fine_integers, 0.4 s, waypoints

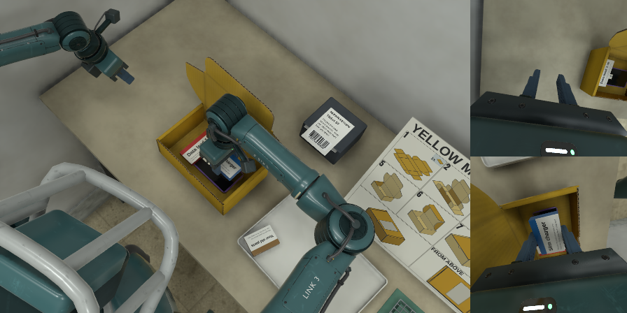R 450 -10 111, -1 -1 -100, -95 31 1, 47. L 529 308 140, 30 -18 -94, -32 -94 8, 34. Base. Camera 63 -200 1072, 39 17 -91, 46 -89 3
45029,-1018,11134,18331,-25306,-19,4689,52886,30843,13980,29333,-4626,4906,3378,0,0,0

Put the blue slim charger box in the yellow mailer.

46219,872,9694,18414,-25368,-19,3587,52872,30831,13985,29326,-4629,4906,3377,3,-4,-2
